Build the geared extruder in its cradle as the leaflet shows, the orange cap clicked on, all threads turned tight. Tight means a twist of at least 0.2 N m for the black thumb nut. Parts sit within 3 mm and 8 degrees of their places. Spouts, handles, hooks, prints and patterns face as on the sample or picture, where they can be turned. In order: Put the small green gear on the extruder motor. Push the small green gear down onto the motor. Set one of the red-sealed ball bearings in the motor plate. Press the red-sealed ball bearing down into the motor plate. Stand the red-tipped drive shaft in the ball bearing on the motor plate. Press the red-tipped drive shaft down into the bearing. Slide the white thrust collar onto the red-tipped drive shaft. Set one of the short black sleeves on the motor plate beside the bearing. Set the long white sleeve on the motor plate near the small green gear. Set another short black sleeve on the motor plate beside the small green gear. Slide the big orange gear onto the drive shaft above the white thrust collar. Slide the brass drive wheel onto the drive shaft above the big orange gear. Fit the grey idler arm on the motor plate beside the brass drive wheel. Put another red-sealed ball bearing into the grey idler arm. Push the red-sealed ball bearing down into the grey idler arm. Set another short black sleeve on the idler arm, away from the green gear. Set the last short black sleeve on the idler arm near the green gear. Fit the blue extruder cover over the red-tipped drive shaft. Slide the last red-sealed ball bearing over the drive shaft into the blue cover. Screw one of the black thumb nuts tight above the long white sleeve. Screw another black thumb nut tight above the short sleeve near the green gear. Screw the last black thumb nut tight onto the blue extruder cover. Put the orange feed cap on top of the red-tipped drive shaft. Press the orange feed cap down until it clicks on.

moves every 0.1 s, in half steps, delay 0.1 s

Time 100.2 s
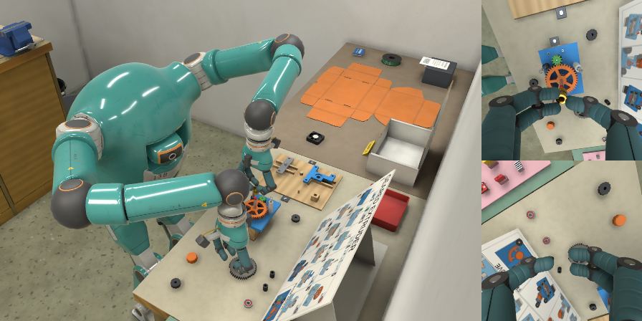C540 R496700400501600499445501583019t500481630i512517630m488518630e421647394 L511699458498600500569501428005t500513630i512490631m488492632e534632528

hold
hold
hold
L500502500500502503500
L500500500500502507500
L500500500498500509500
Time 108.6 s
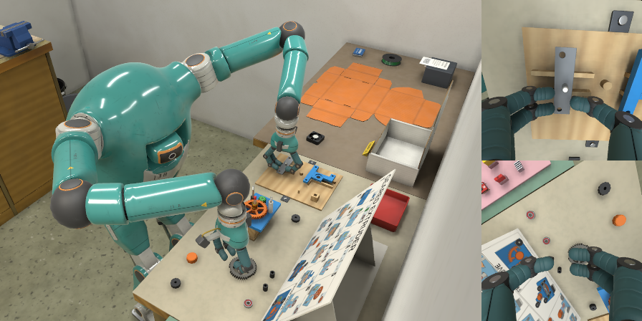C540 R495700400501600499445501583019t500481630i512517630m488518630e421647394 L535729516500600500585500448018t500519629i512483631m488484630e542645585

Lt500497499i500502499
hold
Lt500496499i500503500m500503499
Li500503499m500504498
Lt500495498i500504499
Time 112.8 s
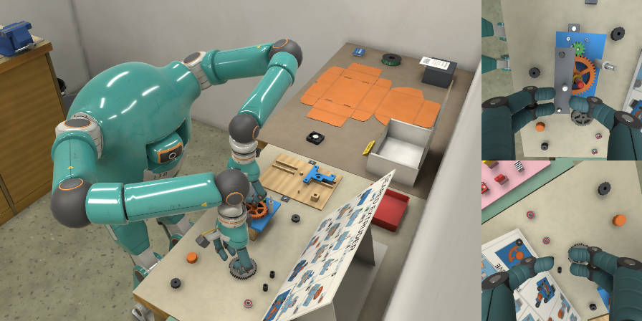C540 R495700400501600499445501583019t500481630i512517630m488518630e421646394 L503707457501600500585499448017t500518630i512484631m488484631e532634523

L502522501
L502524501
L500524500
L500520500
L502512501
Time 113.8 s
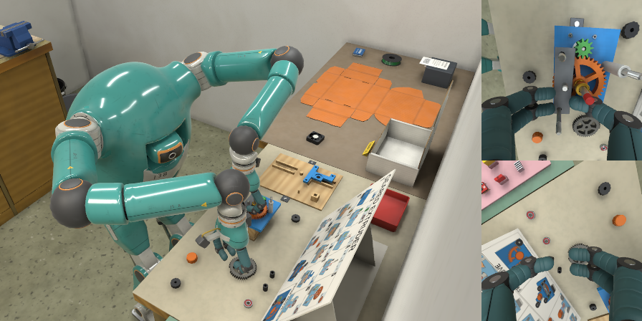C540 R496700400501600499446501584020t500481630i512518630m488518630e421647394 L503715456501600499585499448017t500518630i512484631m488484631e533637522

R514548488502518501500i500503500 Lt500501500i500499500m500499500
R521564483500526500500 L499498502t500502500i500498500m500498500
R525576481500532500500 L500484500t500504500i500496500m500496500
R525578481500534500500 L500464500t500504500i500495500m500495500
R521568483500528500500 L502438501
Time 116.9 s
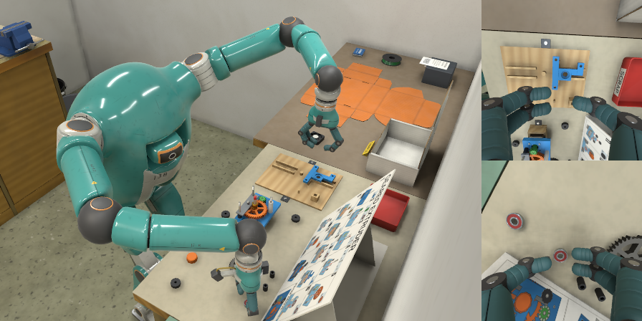C540 R504729393500600500481500598025t500478630i512520630m488521631e430660395 L561700506500600500585499448027t500522630i512479631m488479631e542638578

R500514500
R500510500
hold
R500502500
hold
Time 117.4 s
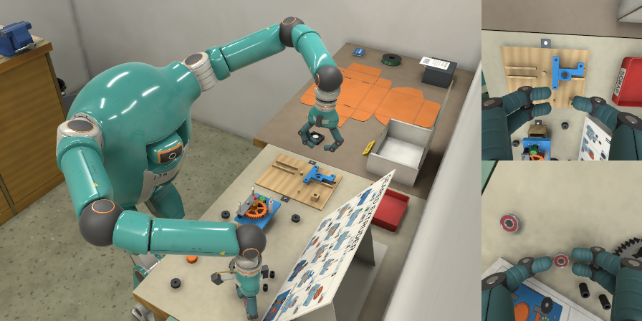C540 R504731393500600500481500598025t500478630i512520630m488521631e430662395 L561700506500600500585499448027t500522630i512479631m488479631e542638578

hold
Rt500507500i500495500m500495500
hold
Ri500495500m500495500
Rt500503500i500495500m500495500
Rt500497500i500495500m500499500
Ri500495500
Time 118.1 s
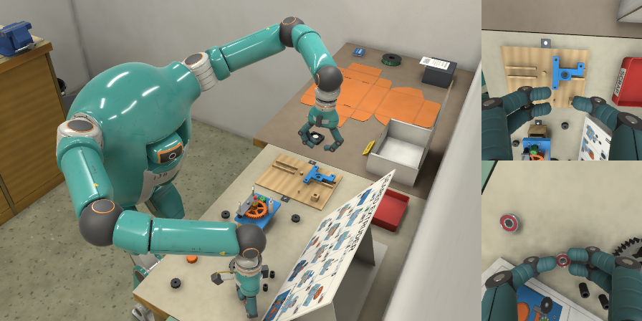C540 R504731393500600500481500598013t500484630i512513630m488516631e430662395 L561700506500600500585499448027t500522630i512479631m488479631e542638578

Rt500498499i500495500m500501499
Ri500495500m500501500
Ri500495500
Ri500495500
Rt500503499i500499499m500498499
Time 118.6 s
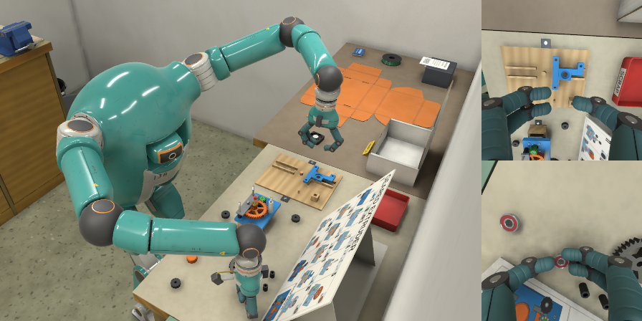C540 R504731393500600500481500598012t500482629i512506631m488516631e430662395 L561700506500600500585499448027t500522630i512479631m488479631e542638578

Rt500506498i500498498m500495498
Rt500506500i500498500m500495500
Rt500502499i500499500m500499499
Rt500504498i500498500m500496498
Rt500507496i500496498m500493496
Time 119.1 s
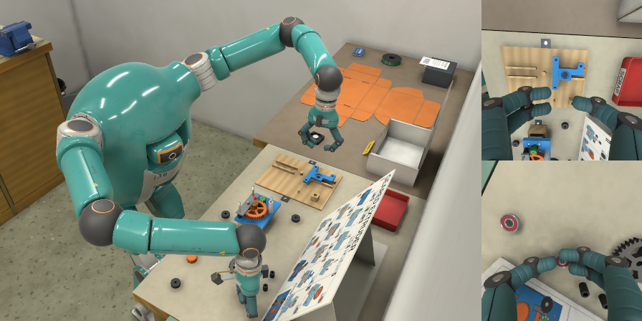C540 R504731393500600500481500598009t500485629i512504630m488516631e430661395 L561700506500600500585499448027t500522630i512479631m488479631e542638578

Rt500507496
Rt500508496i500495498m500491496
Rm500490496
hold
Rt500508496
R500496500
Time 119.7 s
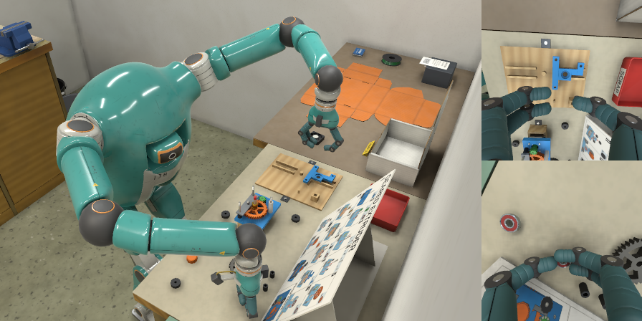C540 R504731393500600500481500598005t500486630i512499627m488517631e430661395 L561700506500600500585499448027t500522630i512479631m488479631e542638578

R500488500
R500476510i500499500m500488494
R499466527
R502460550
R502454570
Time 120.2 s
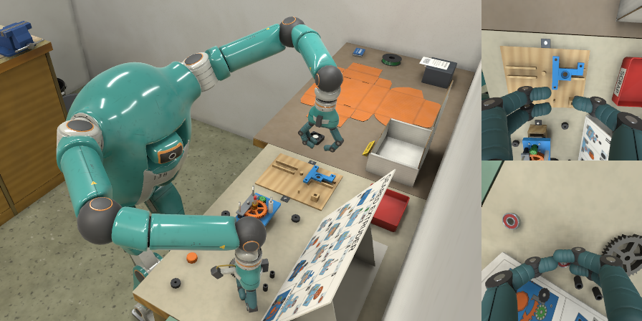C540 R504725397500600500481500598004t500486630i512498627m488517632e430658395 L561700506500600500585499448027t500522630i512479631m488479631e542638578

R502452587500498500500
R501454594e516468512
R502454600e522466517 Le498494499
R502454600e525470519
R502452600500498500500e530472523
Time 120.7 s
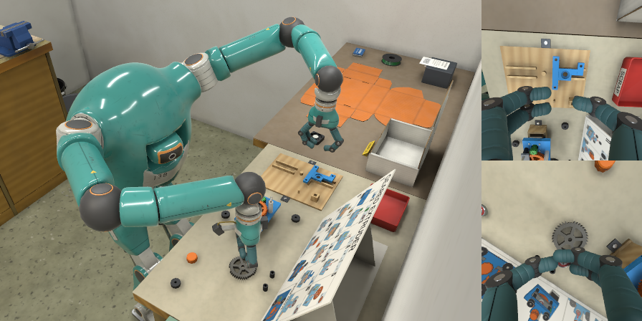C540 R505712421501600499480501598004t500486630i512498627m488517632e434650399 L561699506500600500585499448027t500522630i512479631m488479631e542638578

R500456598e535474527
R501454597502498501500e538472532
R500456598e540472536
R502464592e536474535
R501482581m500487493
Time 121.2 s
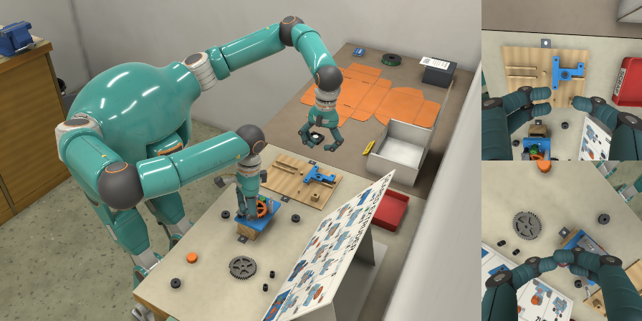C540 R505700448500600499479501598004t500486630i512498627m488517632e444643408 L561700506500600500585499448027t500522630i512479631m488479631e542638578

R501498558
R501516531
R501516511
hold
hold
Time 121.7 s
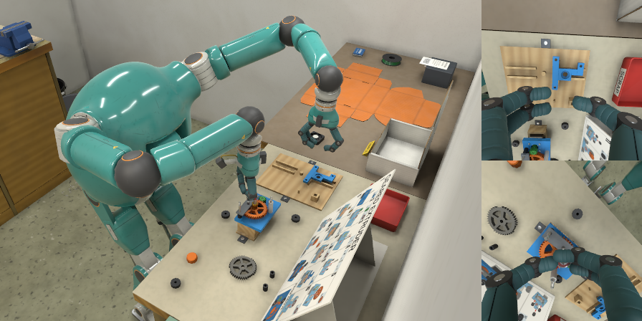C540 R505701459500600500479500598004t500486630i512498627m488517632e448643411 L561700506500600500585499448027t500522630i512479631m488479631e542637578

R500500500
hold
R500504500
R500510500502498501500
R500518500503498502500
R501526498506498502500
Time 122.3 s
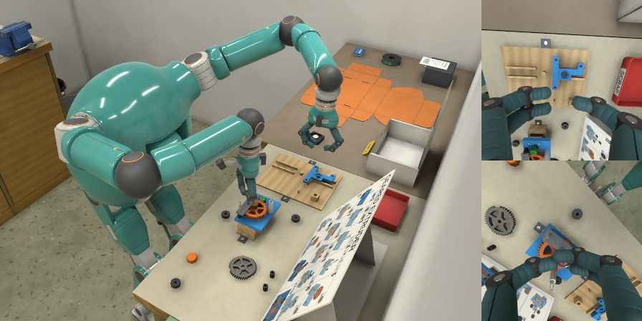C540 R505703459500600501478499598004t500486630i512498627m488517632e448644411 L561700506500600500585499448027t500522630i512479631m488479631e542637578

R503526500506500502500
R501520498
R500512500
hold
hold
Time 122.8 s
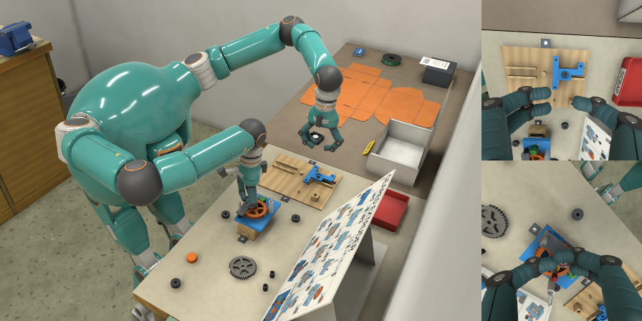C540 R506708459498600504478496598004t500486630i512498627m488517632e448648410 L561700506500600500585499448027t500522630i512479631m488479631e542637578

hold
R500500500497500498500
R500500500495500496500
R500502500t500507497m500486492
R500504500500500497500
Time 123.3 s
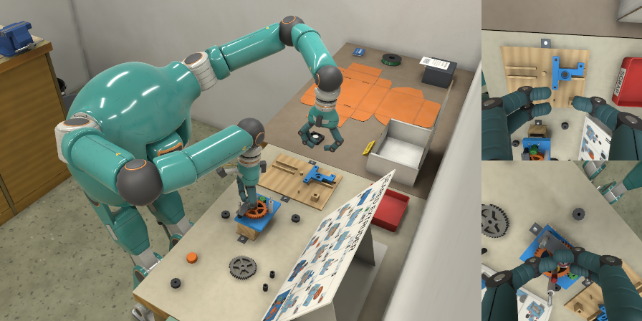C540 R506708459500600502478499598004t500486630i512498627m488517632e448647410 L561700506500600500585499448027t500522630i512479631m488479631e542637578

R500508500
R500508500
hold
hold
R500504500t500509495m500489495
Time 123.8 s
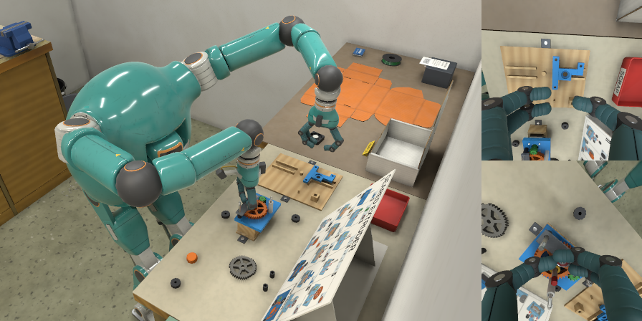C540 R506709459501600502478499598004t500485631i512498627m488516631e448648409 L561700506500600500585499448027t500522630i512479631m488479631e542637578

hold
Rt500511493i500498499m500487494
R499510502t500516489i500494496m500483491
R499514502t500519486i500492494m500481489
R500514500t500520486i500492495m500480489
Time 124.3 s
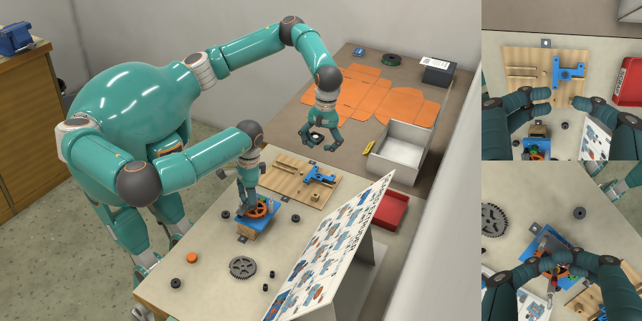C540 R506710459501600502478499598003t500486631i512495626m488516631e448648409 L561700506500600500585499448027t500522630i512479631m488479631e542637578

Rm500479489
hold
hold
R499504502t500510494i500497498m500488495
R497502500t500499500i500500499m500499500
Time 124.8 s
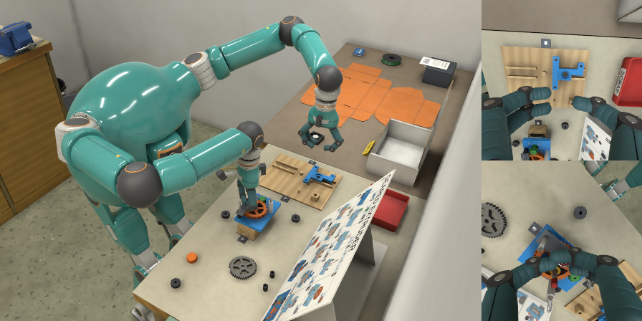C540 R506710459501600502478499598002t500486631i512494626m488517631e448649409 L561700506500600500585499448027t500522630i512479631m488479631e542637578

Rt500498500i500502500m500501500
R499500502t500497500i500503500m500503500
R500488500t500496500i500504500m500505500e499488502
R500474500t500492501i500514502m500509500e498480503
R501466498499496502500t500491499i500522503m500510499e500478507
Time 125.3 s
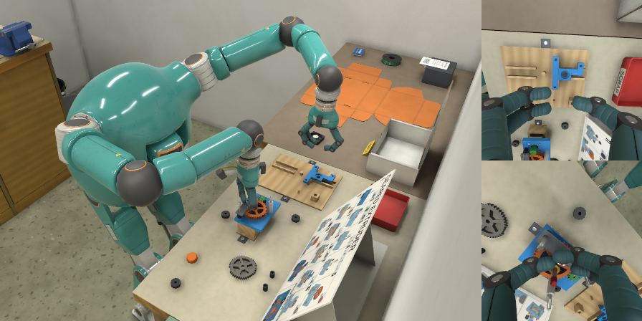C540 R506708459501600502478499598012t500481631i512500626m488521631e448647410 L561700506500600500585500448027t500522630i512479631m488479631e542638578

R504462498500488500500t500494499i500520503m500505499
R510474497500466500500i500515502m500500499
R512492494499444502500m500497500
R515500494497432500500i500505501
R516508492498430499500
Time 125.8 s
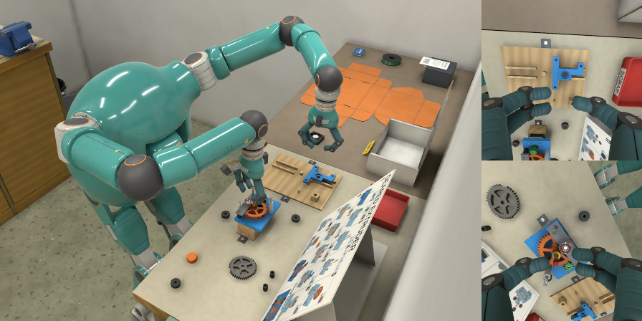C540 R508703458500600500444499583030t500475630i512522630m488524630e449646411 L561700506500600500585499448027t500522630i512479631m488479631e542637578

R515514494498434499500m500499500e506510502
R512518497498444499500
R507518498500464500500
R504516498500482500500
R501512498
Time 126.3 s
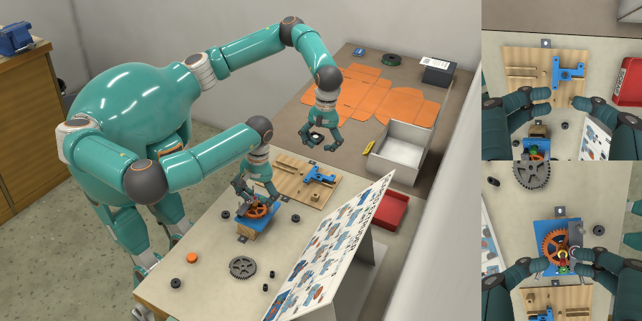C540 R511707456500600500415500552031t500475630i512523630m488523630e451649412 L561699506500600500585499448027t500522630i512479631m488479631e542638578

hold
hold
hold
R500508500
R498516499501500498500
R497518500
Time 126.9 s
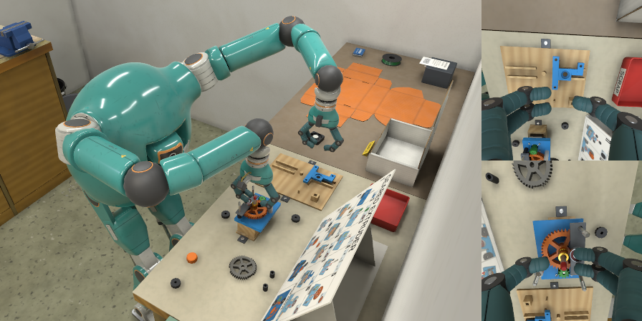C540 R511709456500600500415501552031t500475630i512523630m488523630e451651411 L561700506500600500585499448027t500522630i512479631m488479631e542638578

R500516500
R500520500
R500526500
R500528500i500501502m500501502
R500526500i500502503
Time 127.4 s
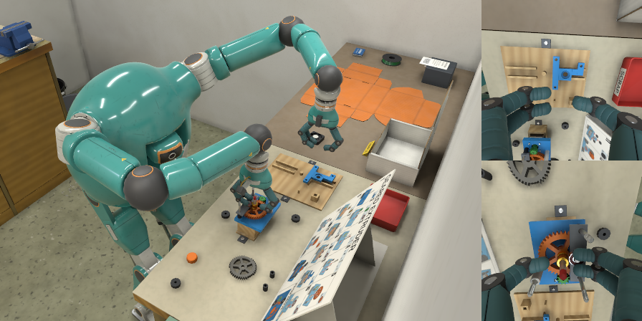C540 R511712457501600501415500552029t500475630i512521628m488522628e451652411 L560699506501600500585499448027t500522630i512479631m488479631e542638578

R501528498m500502504
Ri500503505m500503505
Ri500504506
Rm500504506
Ri500505507m500504507
Rm500505507
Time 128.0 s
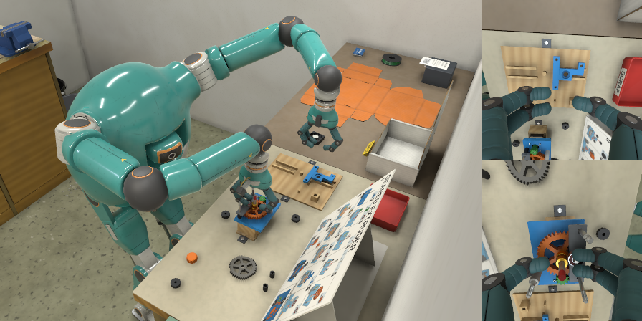C540 R510712457500600501415500552029t500476630i512521628m488521628e451653411 L560700506501600500585499448027t500522630i512479631m488479631e542638578

R501522498i500506507
R501498498i500506507m500506507
R502468497i500507507
R502438494497502498500e494460505
R501418488497508498500i500499499m500499499e491452506
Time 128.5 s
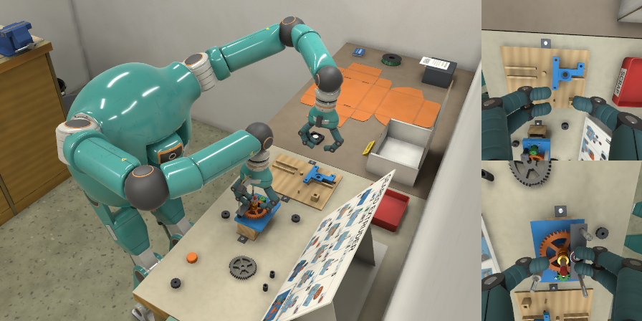C540 R511707456500600501415500552034t500476630i512527635m488526635e451649411 L561700506500600500585500448027t500522630i512479631m488479631e542638578

R505442471498520499500i500496496m500497496e488470499
R513482450500534500500m500497496e484488491
R519520429502548501500i500498497m500498497
R520548417500556500500
R520568412500560500500
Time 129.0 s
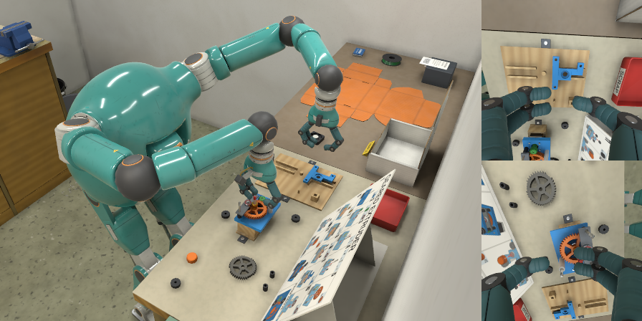C540 R514700444501600500434500575031t500475630i512523631m488523631e447647408 L561699506501600499585499448027t500522630i512479631m488479631e542638578

R521566413500560500500
R521566413500558500500
R520564415500556500500
R517556425498550499500e501526496
R513546440498542499500e501518498
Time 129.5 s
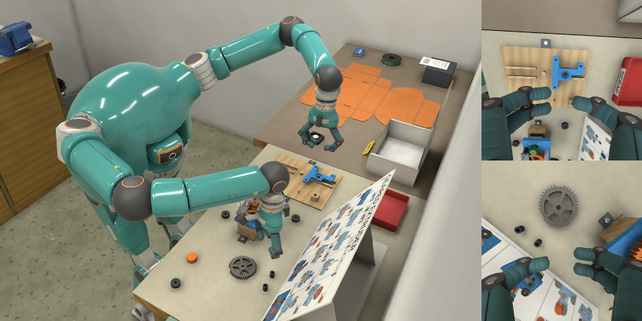C540 R519718420500600500482500598030t500475630i512523631m488523631e446657405 L561699506501600500585499448027t500522630i512479631m488479631e542638578

R510530460500528500500
R507520475500516500500
R503510490498508499500
R500502497
hold
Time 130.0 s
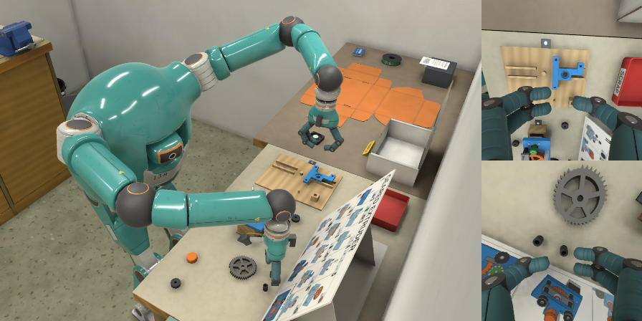C540 R521724412501600500502500600030t500475630i512523631m488523631e446659406 L561699506500600500585499448027t500522630i512479631m488479631e542638578

hold
hold
hold
R502500501
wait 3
R499510502502500501500t500504500i500495500m500495500
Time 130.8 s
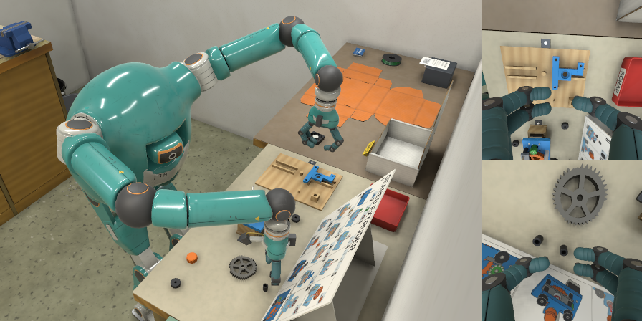C540 R521724412501600500502500600030t500475630i512523631m488523631e446659406 L561700506500600500585499448027t500522630i512479631m488479631e542638578

R498518503
R498528503t500504500i500495500m500495500
R499532502t500503500i500497500
R499528502t500498500i500499500m500499500
R500516500t500502498i500497499m500497499
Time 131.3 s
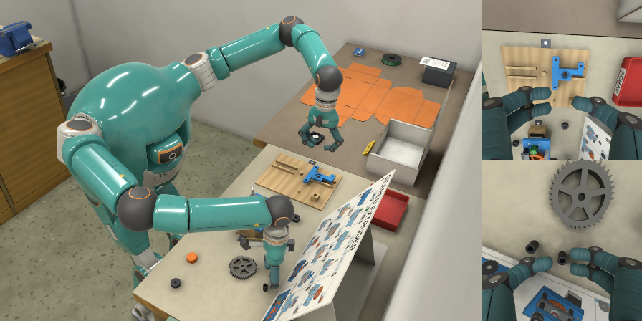C540 R521730412500600500502500600021t500480630i512518631m488517631e447663405 L561700506500600500585499448027t500522630i512479631m488479631e542638578

R500508500t500502500i500499500m500499500
Rt500503499i500497499m500498499
Rt500501500i500501500m500501500
Ri500501500
Rt500503500i500496500m500496500
R498500499t500505500
Rm500496500
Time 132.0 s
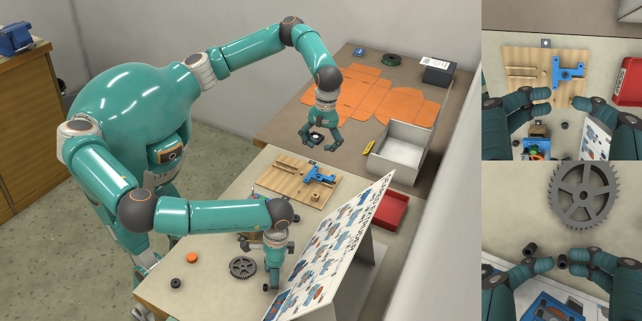C540 R521731412500600500502500600015t500483629i512515630m488515630e447664405 L561700506500600500585499448027t500522630i512479631m488479631e542638578

R498500499t500504500i500495500m500496500
Rt500503500i500495500m500496500
Rt500503500m500496500
Rt500504500i500495500m500495500
Rt500498500i500495500m500501500
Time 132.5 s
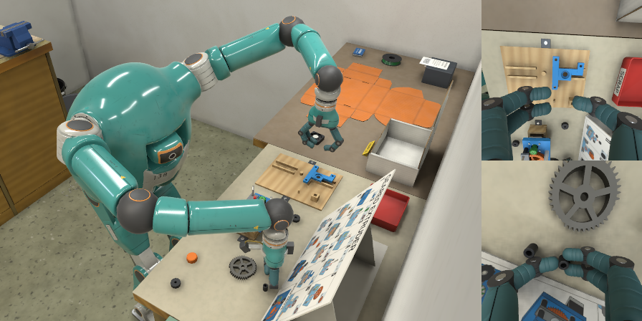C540 R520731412500600500502500600004t500488629i512509630m488510630e446663405 L561700506500600500585499448027t500522630i512479631m488479631e542638578

Rt500500499i500499499m500499499
Rt500501499
Rt500504498i500501499m500498499
Rt500503499
R500492500i500499500
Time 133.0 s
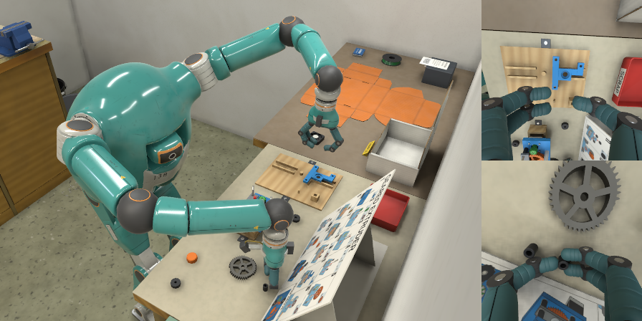C540 R520731412500600500502500600003t500488629i512508630m488510630e446664405 L561700506500600500585499448027t500522630i512479631m488479631e542638578

R499482502
R497466508500494500500
R492456517499486502500
R483446532500474500500e491464496
R472444549500462500500
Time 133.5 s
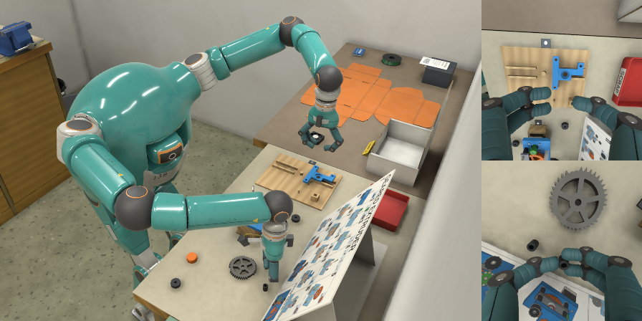C540 R519724415500600500494500600003t500489629i512508631m488510630e445658404 L561700506500600500585499448027t500522630i512479631m488479631e542638578

R466442564500452500500
R462442576502444501500
R459442580502440501500
R460444578502440501500e495468504
R460446578502442501500e495464506
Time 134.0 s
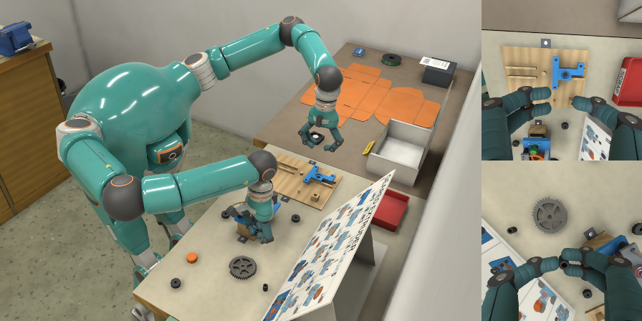C540 R509708434500600500448500585003t500489629i512508631m488509630e441649403 L561700506500600500585499448027t500522630i512479631m488479631e542638578

R461450574500444500500
R467466563500452500500
R474490551502462501500
R486506532502476501500
R493516515502490501500
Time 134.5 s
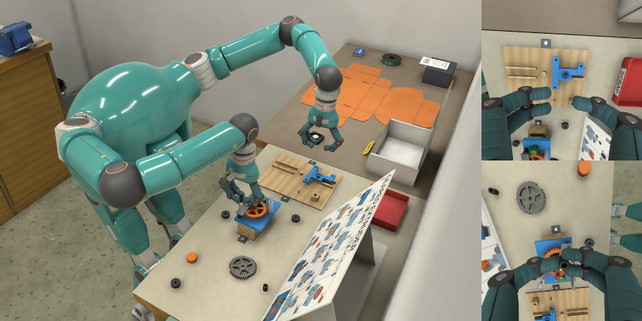C540 R501699451500600500416500555003t500489629i512508631m488509630e442645405 L561700506500600500585499448027t500522630i512479631m488479631e542638578

R496514505
hold
R501500498500500500500
hold
hold
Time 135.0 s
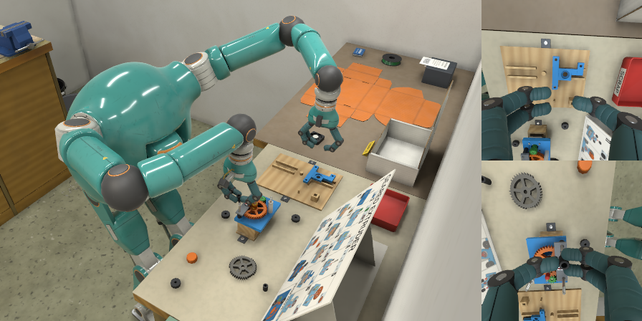C540 R500702452500600500415500552003t500489629i512508631m488509630e442646405 L561700506500600500585499448027t500522630i512479631m488479631e542638578

R501502498502500504500
R501502498504500505500
R501504498
R501504498502500501500
R501508498
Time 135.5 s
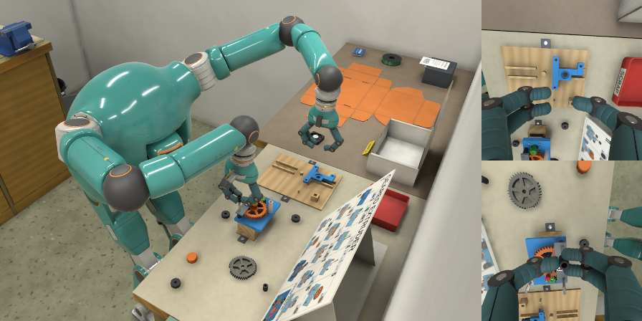C540 R500702452497600502415497552003t500489629i512508631m488509630e443647405 L561700506500600500585499448027t500522630i512479631m488479631e542638578

R500512500
R500520500
R500528500
R500532500
R500530500
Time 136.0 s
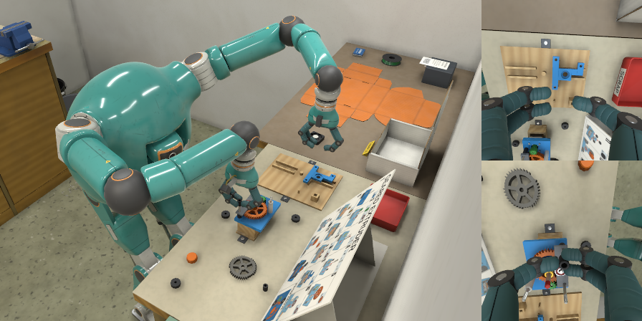C540 R501707452497600502415496552003t500489629i512508631m488509630e443651405 L561700506500600500585499448027t500522630i512479631m488479631e542638578

R500524500
R500518500e502500501
Re502498501
R500502500
hold
